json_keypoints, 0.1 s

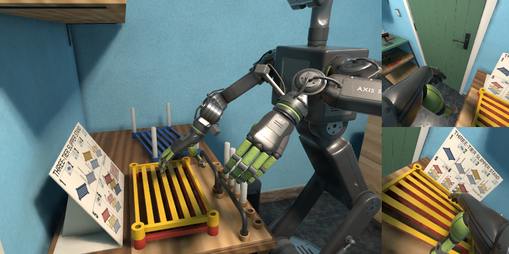R 518 28 136, 1 0 -100, 100 -2 1, 96, tips 15 -26 115, 21 120 116, 4 120 117, -12 121 113, -28 115 94. L 465 352 319, 43 -37 -82, -64 -77 0, 76, tips 15 -1 125, 21 -92 125, 4 -92 126, -13 -92 122, -27 -94 107. Base. Camera 688 843 591, -23 -91 -34, -97 25 -2
{"right": {"points": [516.9, 28.1, 255.9, 459.9, 28.5, 135.4, 575.9, 26.5, 136.4], "thumb": [15.1, -25.9, 114.9], "index": [21.3, 119.7, 115.6], "middle": [3.6, 120.0, 117.1], "ring": [-12.3, 121.0, 112.9], "little": [-27.7, 115.3, 93.9]}, "left": {"points": [413.3, 395.8, 418.2, 434.2, 315.2, 319.4, 495.9, 388.8, 319.0], "thumb": [14.7, -1.0, 124.6], "index": [21.0, -92.2, 125.3], "middle": [3.7, -91.9, 125.6], "ring": [-12.9, -92.3, 121.8], "little": [-27.4, -94.1, 107.3]}, "base": [0.0, 0.0, 0.000]}

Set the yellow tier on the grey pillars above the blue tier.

{"right": {"points": [516.8, 27.1, 255.8, 459.9, 27.8, 135.4, 575.5, 25.7, 136.3], "thumb": [15.1, -26.0, 114.8], "middle": [3.6, 120.1, 117.0], "ring": [-12.7, 121.0, 113.3], "little": [-28.8, 116.7, 92.6]}, "left": {"points": [413.2, 394.8, 418.7, 434.2, 314.2, 319.9, 495.9, 387.8, 319.6], "thumb": [15.4, -1.6, 124.4], "index": [20.9, -92.4, 125.3], "middle": [3.7, -92.1, 125.6], "ring": [-12.8, -92.4, 121.8], "little": [-27.2, -94.3, 107.8]}, "base": [0.1, -0.2, 0.000]}
